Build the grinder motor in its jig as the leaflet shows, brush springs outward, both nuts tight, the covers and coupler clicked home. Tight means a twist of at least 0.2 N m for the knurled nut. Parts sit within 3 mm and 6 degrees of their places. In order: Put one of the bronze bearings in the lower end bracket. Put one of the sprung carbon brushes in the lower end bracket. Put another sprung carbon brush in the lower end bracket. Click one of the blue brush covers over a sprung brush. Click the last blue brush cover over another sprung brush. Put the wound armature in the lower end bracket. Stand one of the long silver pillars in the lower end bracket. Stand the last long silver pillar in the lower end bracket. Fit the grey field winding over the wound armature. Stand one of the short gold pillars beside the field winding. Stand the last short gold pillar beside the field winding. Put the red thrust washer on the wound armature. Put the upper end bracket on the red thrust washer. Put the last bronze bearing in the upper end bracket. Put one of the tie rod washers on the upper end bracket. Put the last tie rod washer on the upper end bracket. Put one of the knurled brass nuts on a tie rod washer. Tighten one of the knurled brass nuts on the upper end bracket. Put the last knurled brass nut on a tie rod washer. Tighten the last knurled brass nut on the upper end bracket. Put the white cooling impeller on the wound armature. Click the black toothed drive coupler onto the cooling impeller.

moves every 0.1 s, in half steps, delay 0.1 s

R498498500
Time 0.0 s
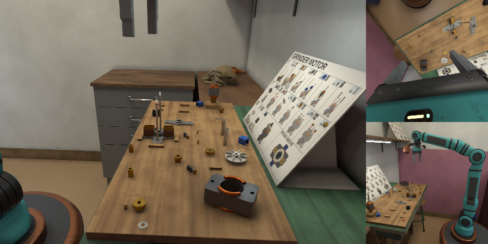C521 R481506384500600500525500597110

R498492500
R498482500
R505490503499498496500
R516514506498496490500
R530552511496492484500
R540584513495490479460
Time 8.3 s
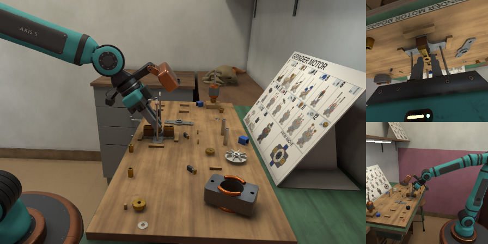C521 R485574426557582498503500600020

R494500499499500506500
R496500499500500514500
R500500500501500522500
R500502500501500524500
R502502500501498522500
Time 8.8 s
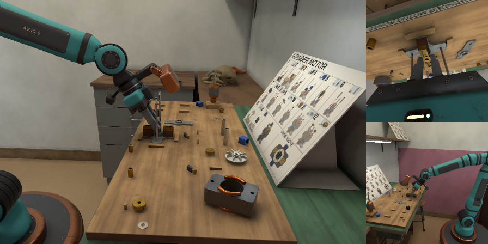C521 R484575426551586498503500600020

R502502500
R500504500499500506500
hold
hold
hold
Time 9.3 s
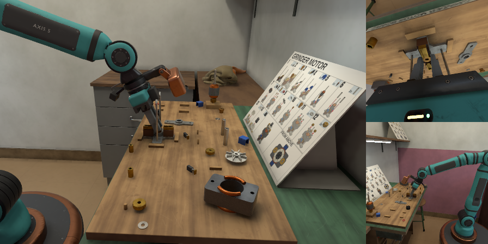C521 R485576426542591499503500600020

R498500500
R498504500
hold
hold
hold
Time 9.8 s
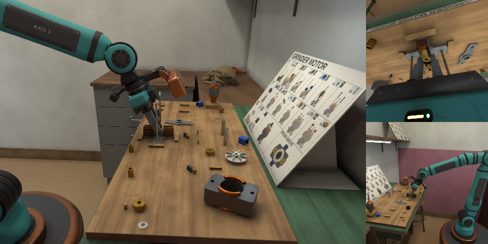C521 R485577426542591498503500600020

R498498500500500500510
hold
hold
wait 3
R500480500
R500460500
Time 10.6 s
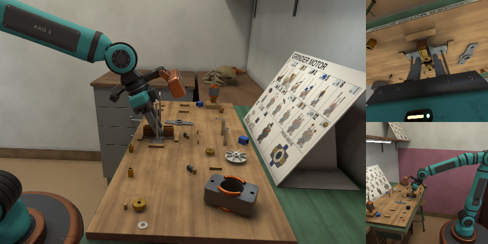C521 R485577426542591498503500600030

R498426500
R498402500
R498396500
R502406500500504502500
R516426500501520508500
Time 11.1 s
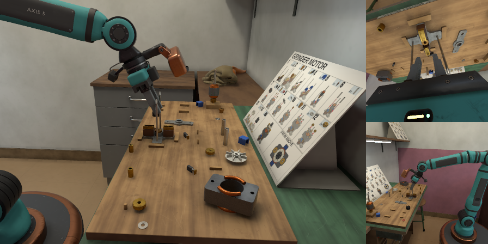C521 R485560426542591498503500600030

R534446497502540516500
R554470497506558526500
R566490497509570530484
R570514499512576531500
R566540499514576529500
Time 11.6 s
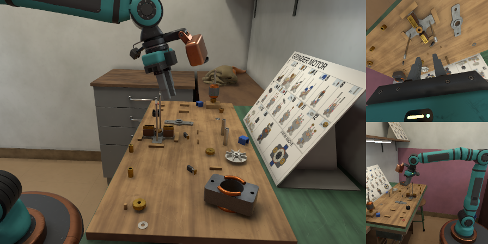C521 R495551426525596490539499592018

R555570501518572527500
R540592502519566524500
R522596503518552517500
R511586503513540510500
R502562501509526505500
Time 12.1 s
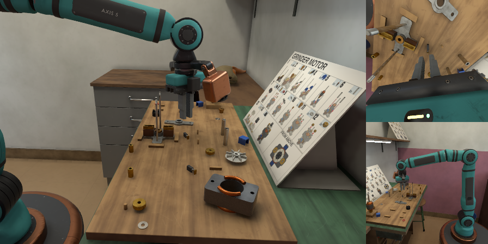C521 R506569426502600497579500561014

R499542502505514504500
R498520499
R498506499
hold
hold
R499506497500502500500
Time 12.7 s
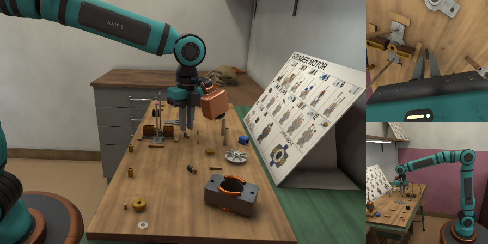C521 R506576427500600499585500553014

R502514497
R502522497
R499522497
R498516499
R498510499
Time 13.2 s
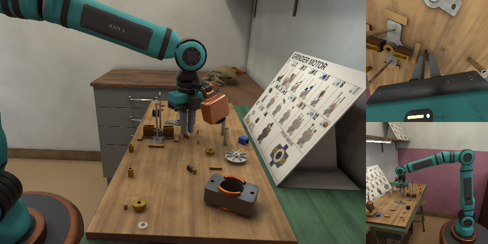C521 R506580426500600499585500553014

R498506499
hold
hold
hold
R498498499500500500486
hold
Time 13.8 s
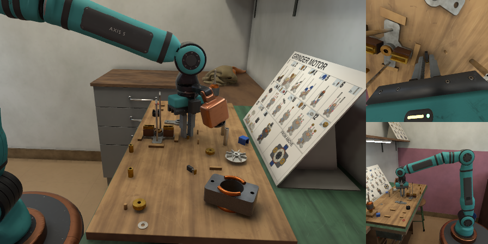C521 R506582426500600499585500553014

hold
hold
hold
hold
R498484499
R498468499501498498500
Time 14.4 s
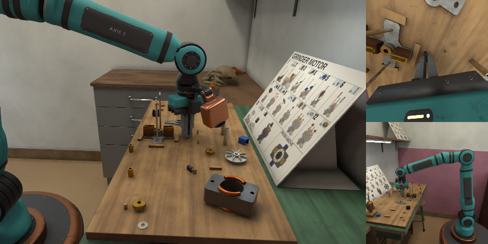C521 R506582426500600499585501553006

R496446500502486497500
R488432500503470495500
R478436500504450493500
R468446499506434495500
R462464498508426494500
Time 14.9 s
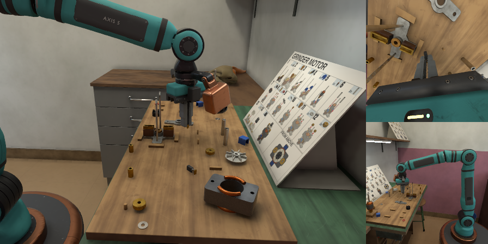C521 R505571426502600501575498566006

R459474497509424495500
R457486499511426495500
R456494499510428497500
R461504501509436496500
R469512500508448498500
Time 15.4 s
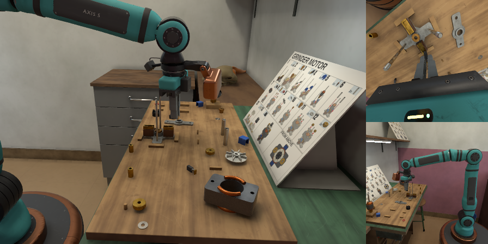C521 R496566426503600509527490596006

R482518499504468499500
R490518499
R496512498
hold
R498500500
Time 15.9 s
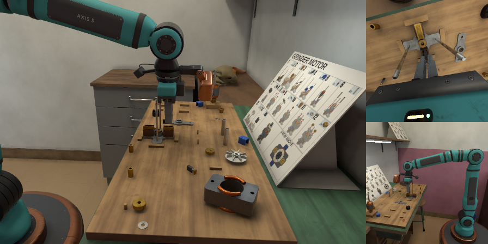C521 R492570426501599513503487599006

hold
hold
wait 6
R498500498
R500504498502500500500
R500506500
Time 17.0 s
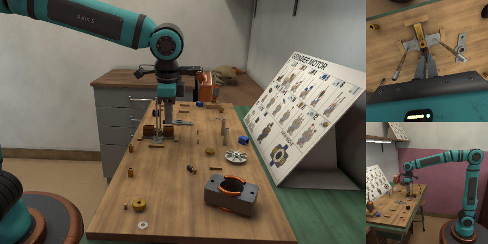C521 R492570426501599513503487599006

R500506500
R498504500
R498504498
R498502496498500500500
R498500496496500500500
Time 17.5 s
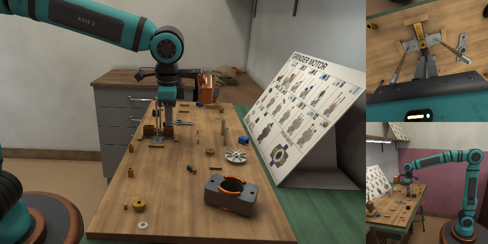C521 R493572426501599514503486599006

R498500498486500500500
R498500500478498499500
R500500502478498499500
R500500502484500500500
R500502500492500500500
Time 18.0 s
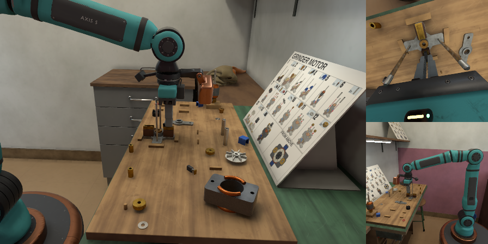C521 R493573426501600503503497600006

R500502500
R500500500
hold
hold
hold
R498498500500500500510
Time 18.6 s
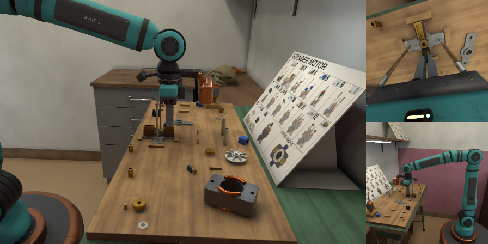C521 R493573426501600500503500600006

R498498500500500500508
hold
hold
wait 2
R498482498500498500500
R500466494500490500500
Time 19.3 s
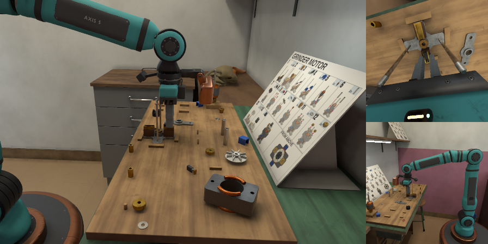C521 R493573426501600500503500600014

R506450478500466500500
R512444460500442500500
R517446445500426500500
R520452438500418500500
R520460435500416500500
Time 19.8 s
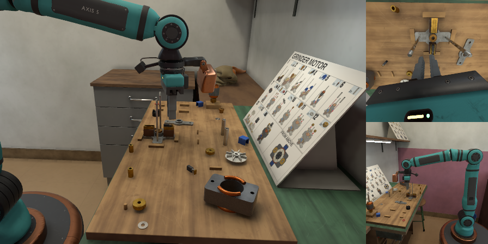C521 R495564420501600500473500596014

R520466432500416500508
R520474431500416500500
R522478430500414500500
R522484431499414501500
R522490429498416501500
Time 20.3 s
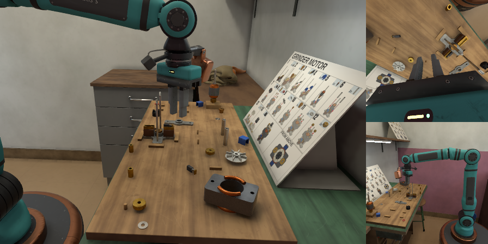C521 R500557405501600501420500560022

R522498428498416501500
R522506429500416500500
R520514431500414500500
R519528436500416500500
R520548441498416500500
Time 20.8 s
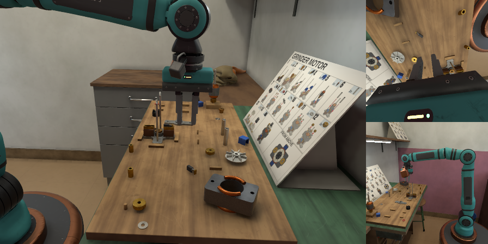C521 R505557390500600501400500497022

R517562448498420500500
R511570462498432499500
R506570476500446500500
R502556489500464500500
R498538496500478500500
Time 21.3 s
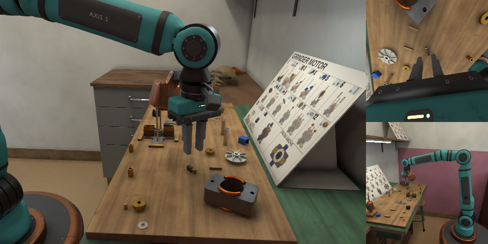C521 R509571379500600501418500443022

R498518499
hold
hold
hold
R499506502
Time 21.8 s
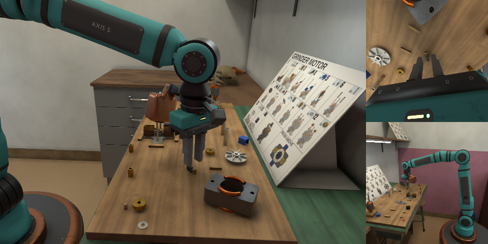C521 R509576378500600501423500436022

R497516503500498500500
R497522503
R499522502
R497516500
R497512500
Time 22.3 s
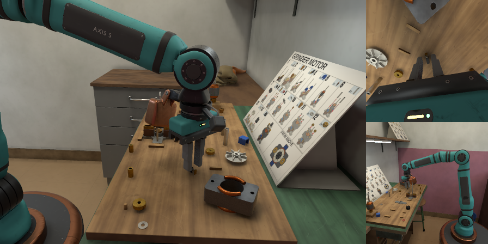C521 R509580379500600501424500435022

hold
R499502502
hold
R500500500498500499478
R498498499
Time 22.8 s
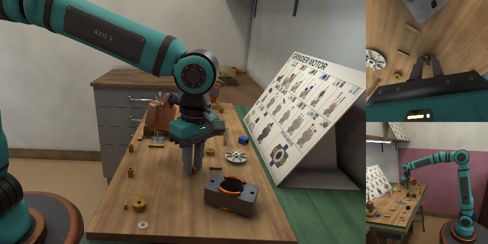C521 R509582379500600501424500435022

hold
hold
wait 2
R497482500500504500500
R494464500499510502500
R483436501499526502500
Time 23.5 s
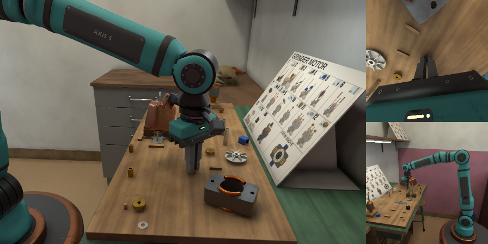C521 R509581379500600500424500435006

R468418505499544502500
R448410509500560503500
R434414515500568504500
R427430521499574506500
R423440529498576506500
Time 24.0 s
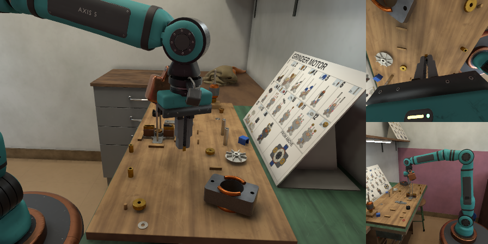C521 R501565380498600500406498465006

R423454537499578506500
R426462544500580504500
R432472552502580504500
R439480560503580504500
R448488568503580505500
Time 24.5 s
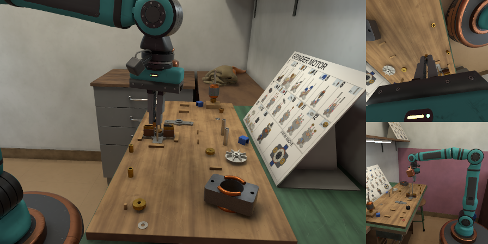C521 R485555388495600501403494525006

R455494572504580505500
R463502578505580504500
R470508581504580502500
R482516586504580502500
R490522588506580502500
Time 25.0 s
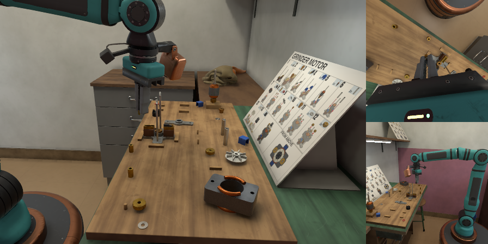C521 R476554405494600507437491577006

R500534587506578502500
R506544582506572501500
R510552566504562499500
R509556547504548499500
R505548525502530498500
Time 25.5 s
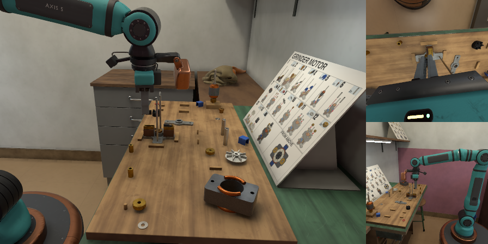C521 R476563423498599513489487599006

R502534510
R500516502500504500500
hold
hold
hold
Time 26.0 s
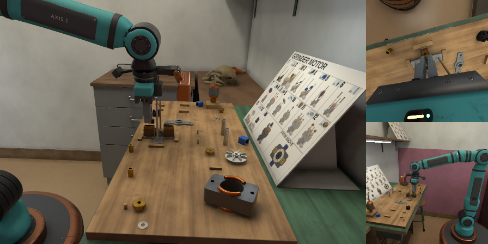C521 R477570427500599514503486599006

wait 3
R498502500
R500504498
R500506498
R500506498
R498506500
R498504500500500498500
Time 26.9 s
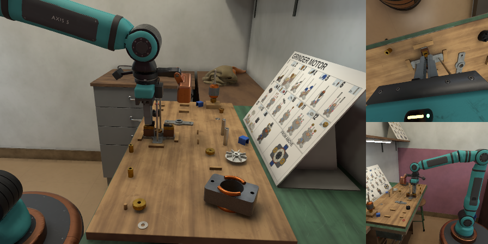C521 R477571426500599514503486599006

R498502498
R498500496496500498500
R498500496486500500500
R498500500478500501500
R496500502478500501500
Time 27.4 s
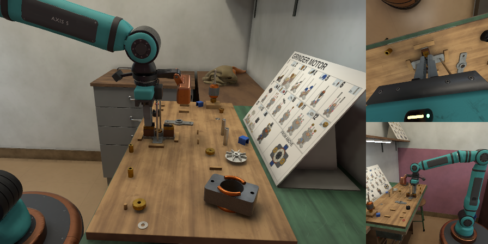C521 R477572426501599511503489599006

R496502502484500500500
R494502502
hold
R496500500
hold
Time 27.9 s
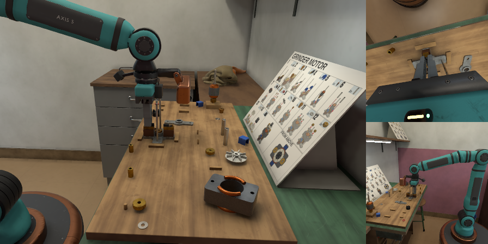C521 R477573426500600500503500600006

hold
hold
R498498500500500500510
R498498500500500500508
hold
hold
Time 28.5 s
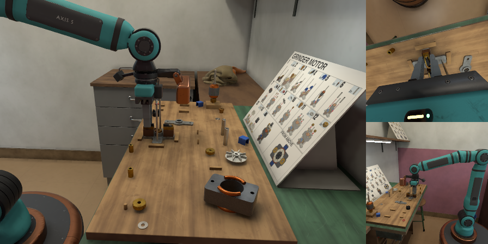C521 R477573426500600500503500600015

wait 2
R498482500500498500500
R502466498500492500500
R518444498500472502500
R538434496500450506500
R560440494498432508500
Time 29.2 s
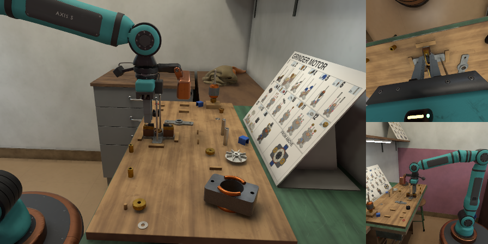C521 R477568426500600500497500600014

R573452493497424508500
R582466492496422507500
R584476492495422509522
R585484491494420508500
R586488489494420506500
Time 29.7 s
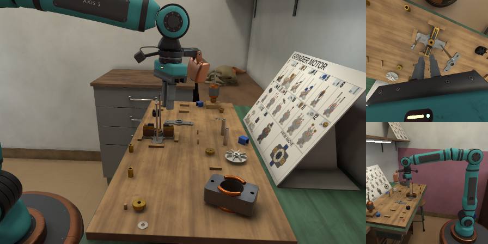C521 R494558425495600496444500583022

R587492490493420505500
R588496489493420504500
R589502490492420503500
R589506487492420502500
R588510488492422501500
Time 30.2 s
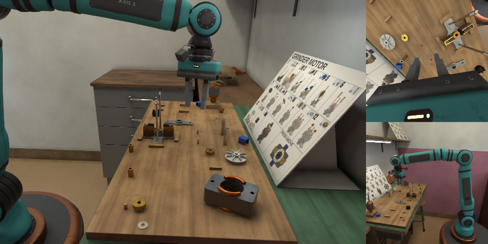C521 R514557423495599488406500533036

R588512489490422501500
R590518491490422499500
R590524490490420496500
R585534492492422495500
R580540491493424496500
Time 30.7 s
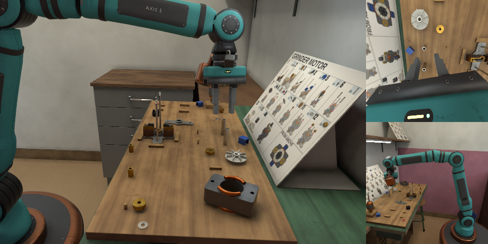C521 R534561421505598480404499473036

R563548494495434496500
R546550496495448496500
R524542498498466496500
R511532498498480496500
hold
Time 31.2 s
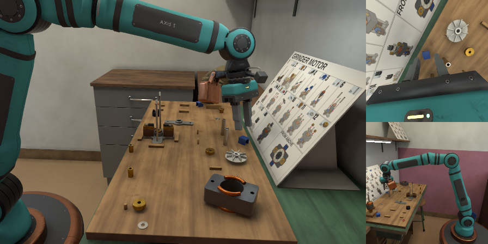C521 R548572419516597481427499432036

R498504499
hold
hold
hold
R497506500500506500500
R497516500500510500500
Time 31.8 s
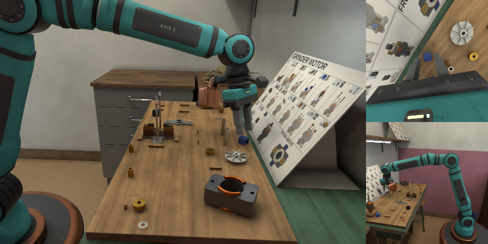C521 R549574419518597482429500429036

R497526500500510500500
R496526499500506500500
R497520498500504500500
R497514498
R498508499
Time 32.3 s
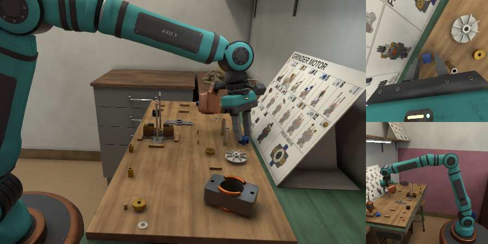C521 R548579420517597480426500433036

R498504499
hold
R498498499500500500473
hold
hold
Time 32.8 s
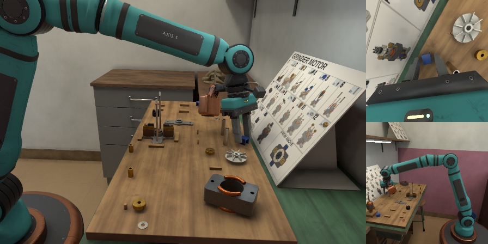C521 R548581420517597480425499434033

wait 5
R497496498
hold
hold
R497480498
R496460499500504500500
R486432499500522500500
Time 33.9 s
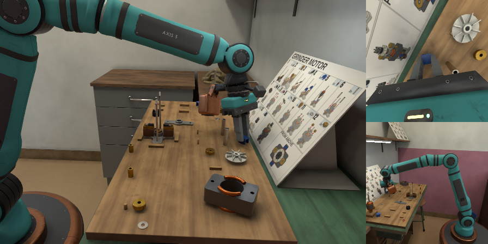C521 R548580419517597480425499434020

R474418498499546502500
R452422499498568503500
R438438499498580503500
R426458500498586504500
R420470502500588506500
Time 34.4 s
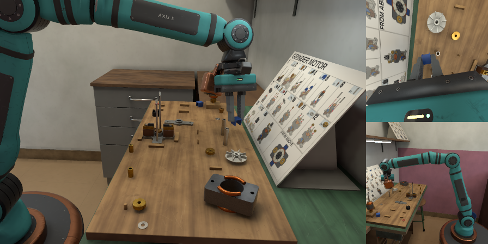C521 R540565420506597475404498471020

R419482504501588506500
R418486505502588506500
R418492507501588506500
R417494506502588506500
R418498507502588506500
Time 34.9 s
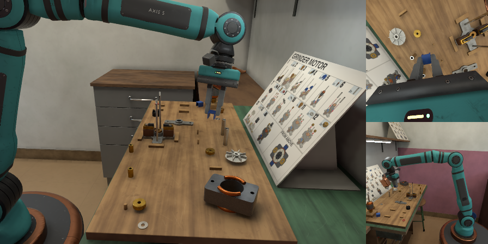C521 R522562421485597479408494538020

R419498509505590504500
R421504510505590503500
R423506510504588504500
R424508511505586503500
R427510510505584503500
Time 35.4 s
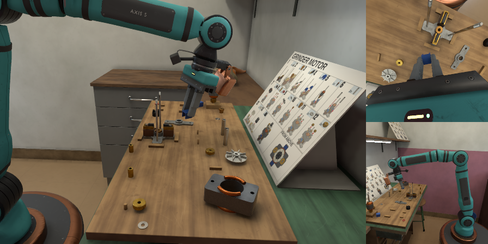C521 R505563423473596497454490588020

R437512510504576501500
R448514506504564501500
R468520503502542500500
R482520502502522500500
R494516501
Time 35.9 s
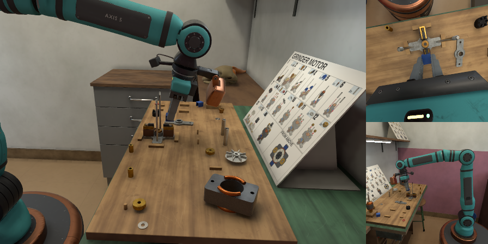C521 R493566425474596513501487599020

hold
hold
hold
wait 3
R498502500
R500508500
